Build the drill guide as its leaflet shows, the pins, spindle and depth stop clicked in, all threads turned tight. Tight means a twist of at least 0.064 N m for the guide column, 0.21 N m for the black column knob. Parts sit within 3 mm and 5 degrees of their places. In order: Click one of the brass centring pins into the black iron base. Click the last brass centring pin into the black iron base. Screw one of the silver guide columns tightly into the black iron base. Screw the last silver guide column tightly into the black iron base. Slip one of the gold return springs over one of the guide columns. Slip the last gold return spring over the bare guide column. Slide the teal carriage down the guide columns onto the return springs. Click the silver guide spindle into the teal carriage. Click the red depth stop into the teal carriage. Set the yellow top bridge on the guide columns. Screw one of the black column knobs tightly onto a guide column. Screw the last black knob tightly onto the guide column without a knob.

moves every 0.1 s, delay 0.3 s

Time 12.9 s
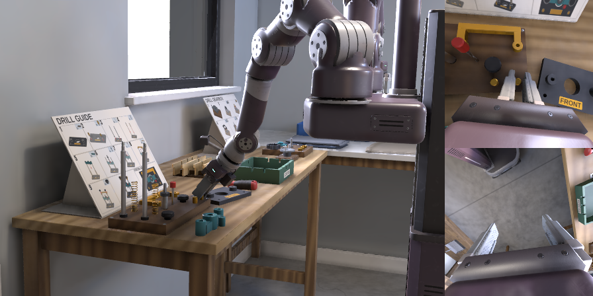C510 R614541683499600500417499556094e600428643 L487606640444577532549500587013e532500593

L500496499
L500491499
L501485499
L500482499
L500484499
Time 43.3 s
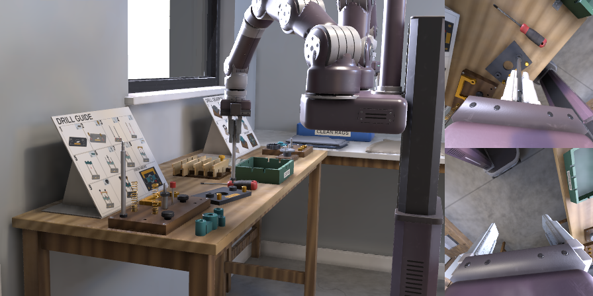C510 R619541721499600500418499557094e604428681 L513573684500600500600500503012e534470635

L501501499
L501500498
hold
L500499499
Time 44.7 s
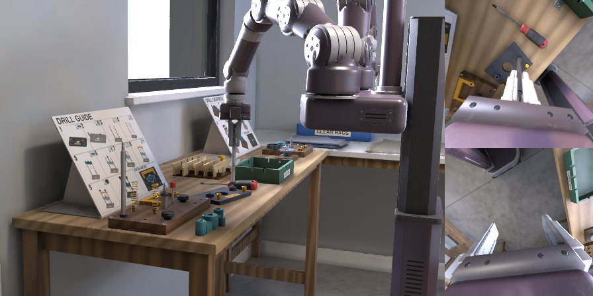C510 R619541721499600500418499557094e604428681 L513576684500600500600500503012e533472636

hold
hold
hold
hold
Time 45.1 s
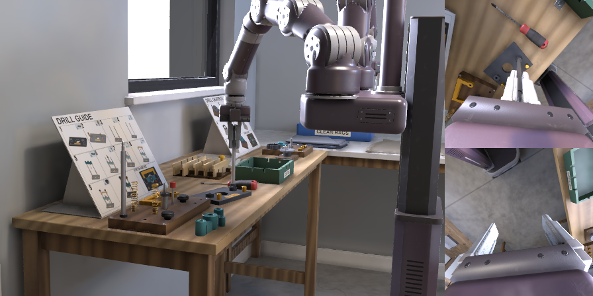C510 R619541721499600500418499557094e604428681 L513577684501600500600499504012e533473636

L501501499
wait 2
L501501499500524501500
L500501499500548501500
L500501499500559501500
L500501499500560501500
L500501499500559501500
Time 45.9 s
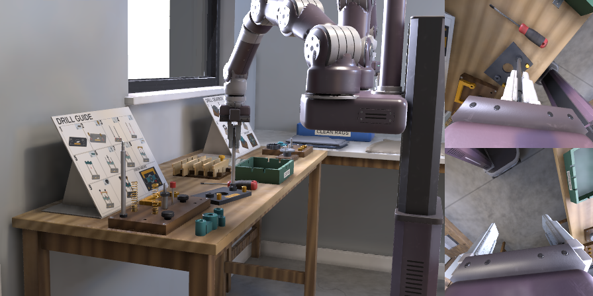C510 R619541721499600500418499557094e604429681 L513577684500600500598500481012e533473636

L500501499500559501500
L500501499500560501500
L500501499500560501500
L500501499500560501500
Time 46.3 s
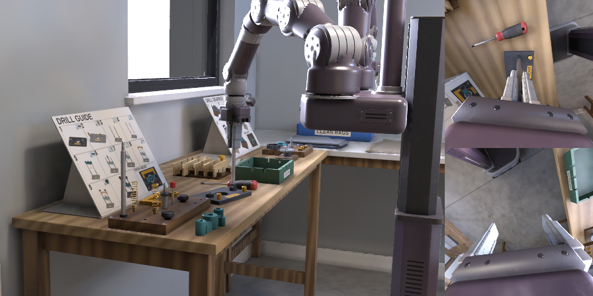C510 R619541721499600500418499557094e604429681 L513577684501600500549500413012e533473636

L500501499500560501500
L500501499500560501500
L500501499500560501500
L500501499500560501500
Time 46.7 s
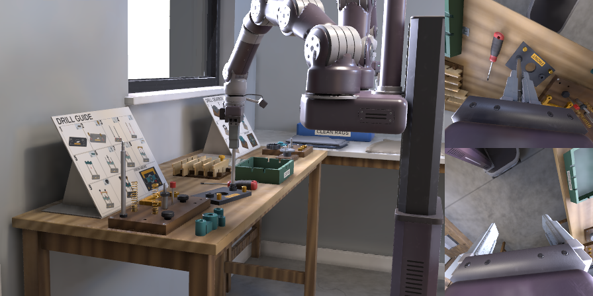C510 R619541721499600500418499557094e604429681 L513577684501600500465500406012e533473636

L500501500500560501500
L500501500500559501500
L500501499500560501500
L500501500500560501500
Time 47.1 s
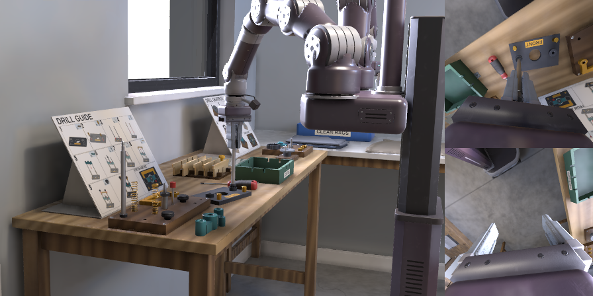C510 R619541721499600500418499557094e604429681 L513577684501600500406501466012e533474636

L500501500500560501500
L500501499500559501500
L500501499500560501500
L500501499500560501500
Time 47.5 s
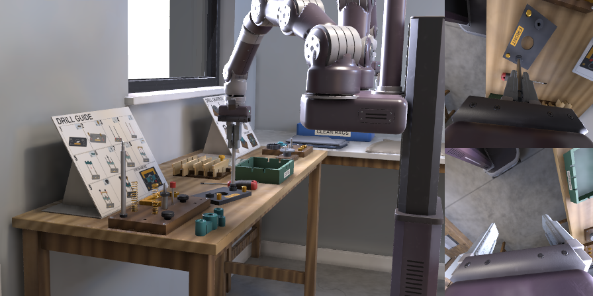C510 R619541721499600500418499557094e604429681 L513577684500600500413501550012e533474636

L500501499500560501500
L500501499500560501500
L500500499500560501500
L500500499500560501500
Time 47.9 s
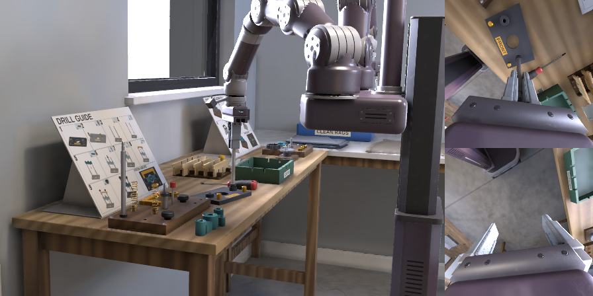C510 R619541721499600500418499557094e604429681 L512577684500600500482500598012e533474636

L500501499500555501511
L500501499500535501500
hold
hold
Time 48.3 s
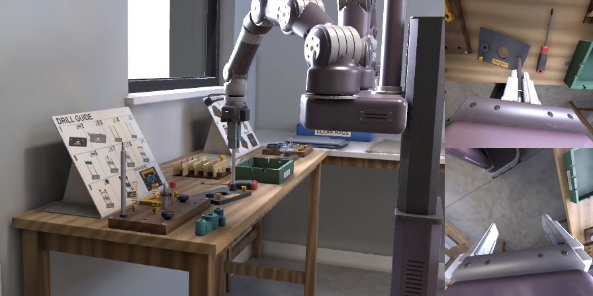C510 R619541721499600500418499557094e604429681 L513578684500600500564500577012e533474636

hold
L500499499500500500500
hold
hold
L501499498500475500500
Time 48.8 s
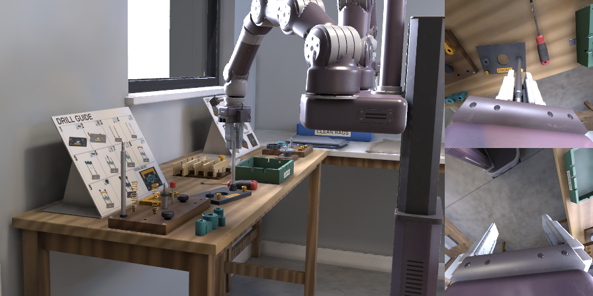C510 R619541721499600500418499557094e604428681 L512578684500600500579500562023e533474636

L501499498501450500500
L501499498501440500500
L501498498500440500500
L501498498500439500500
L500499499501439500500
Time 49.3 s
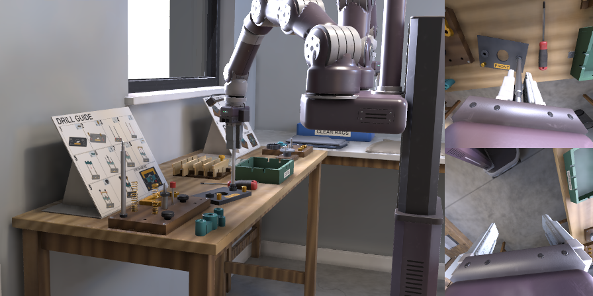C510 R619541721499600500418499557094e604428681 L513578684500600500543500590023e533474636

L500500499501439500500
L500499499500439500500
L500499499500440500500
L500499499501440500500
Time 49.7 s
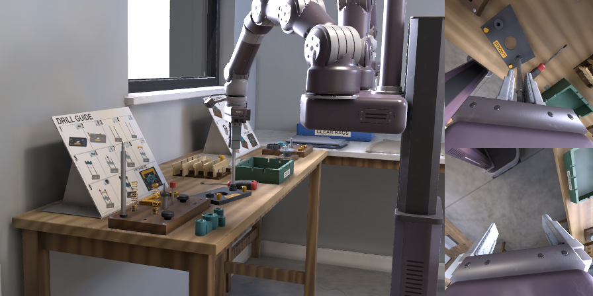C510 R619541721499600500418499557094e604428681 L513578684500600500457500590023e533474636

L500499499501439500500
L501499498500439500500
L501500498500439499500
L500500499501439500500
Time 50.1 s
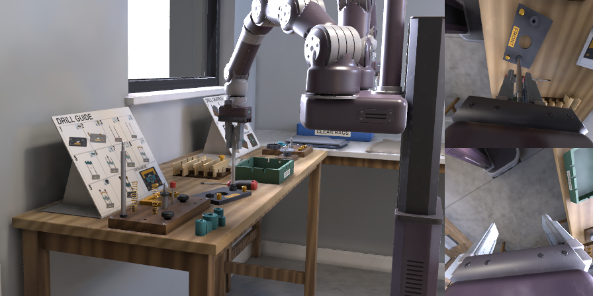C510 R619541721499600500418499557094e604428681 L513578684500600500403500523023e533474636

Re500501501 L500499499501440500500e499497502
L501499499501440500500
L500499499501440500500
L500499499500439500500
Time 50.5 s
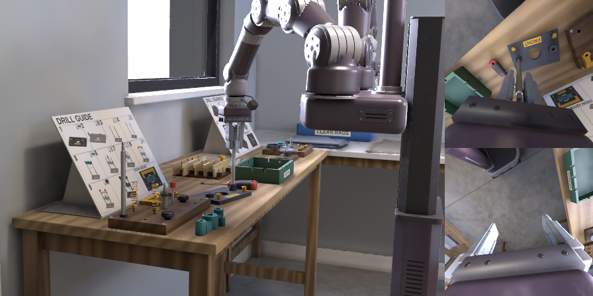C510 R619541721499600500418499557094e604429681 L513578684500600500421500438023e533473636

L500499499501439500500
L500500498501440500500
L500499499501440500500
L500499499501440500500
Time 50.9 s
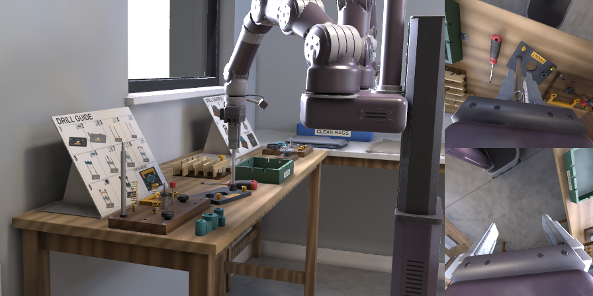C510 R619541721499600500418499557094e604429681 L513578684500600500499500400023e533473636

L501499499501439500500
L501499498501439500500
L500499499500440500500
L500499499500444500478
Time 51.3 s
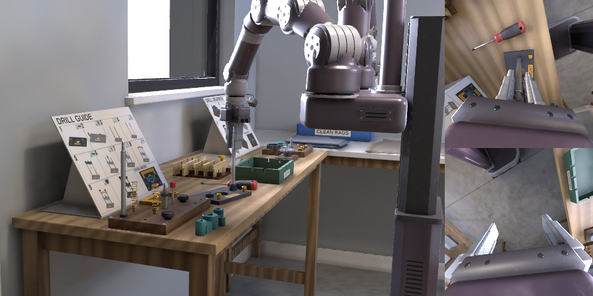C510 R619541721499600500418499557094e604429681 L513578684500600500577500436023e533473636

L500499499501464500500
L500499499501486500500
hold
L501500498500504500500
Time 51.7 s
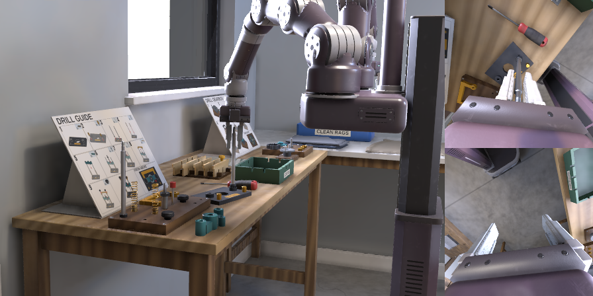C510 R619541721499600500418499557094e604429681 L513578684500600500599500513012e533473636

L501500498500525500500
L501500498500548501500
L501500498500559501500
L501500498500561501500
